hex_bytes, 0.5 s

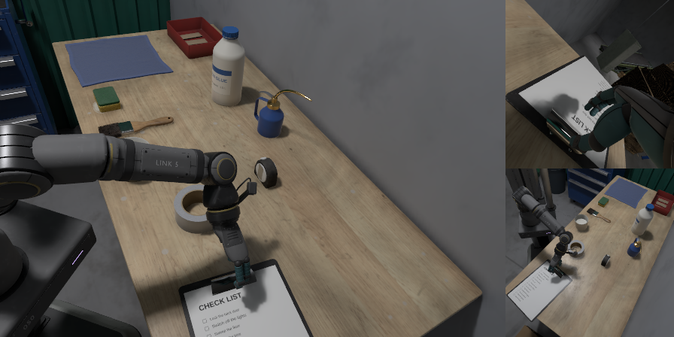R 35 658 371, 2 100 -4, 37 -5 -93, 46, tips 13 10 105, 20 69 105, 5 69 106. Camera 717, 8 70 71, 99 -11 0

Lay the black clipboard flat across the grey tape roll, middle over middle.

7E87FEA048008008006C6800800800800800800800800800
